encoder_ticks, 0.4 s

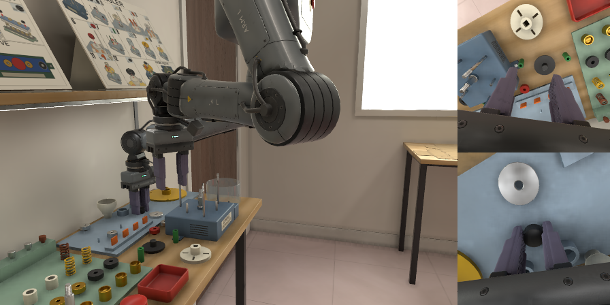R joints 4 -7 -31 76 25 -82 22, 398 -34 22, 0 0 -100, 26 97 0, 25. L joints -33 20 -28 137 -1 -99 0, 190 145 172, 1 0 -100, 57 82 0, 44. Torso joints 579. Base. Camera -174 819 383, 31 -93 -19, -95 -31 -1
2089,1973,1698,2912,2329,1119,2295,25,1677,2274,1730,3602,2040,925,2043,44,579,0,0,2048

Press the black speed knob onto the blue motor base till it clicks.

2083,1986,1684,2944,2338,1097,2297,0,1677,2274,1730,3602,2040,926,2044,44,579,0,0,2048
